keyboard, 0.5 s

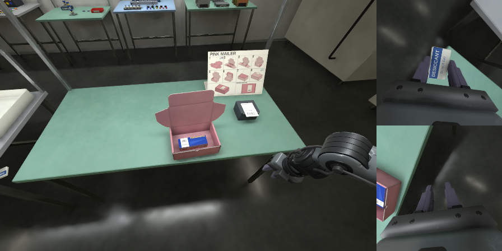R 333 568 208, -4 97 23, 74 18 -65, 30. L -793 577 197, -24 96 -10, -55 -6 83, 44. Base. Head 8 52. Camera 711, 0 79 61, 100 0 0

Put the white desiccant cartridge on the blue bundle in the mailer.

L> x4 B 58 -82 12.6
